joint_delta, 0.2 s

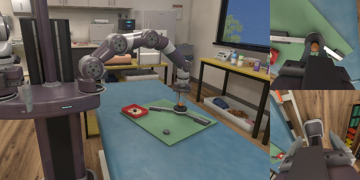R joints -22 -6 23 108 0 55 22, 341 -75 277, 0 0 -100, 0 -100 0, 94. L joints 94 50 20 61 0 49 44, 23 702 75, 0 1 -100, 66 75 1, 29. Torso joints 602. Base. Camera 943 119 518, -90 29 -33, 30 95 1

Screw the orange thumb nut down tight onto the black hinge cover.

R496502499498499501505500 L499518500489501495372472 B500500500
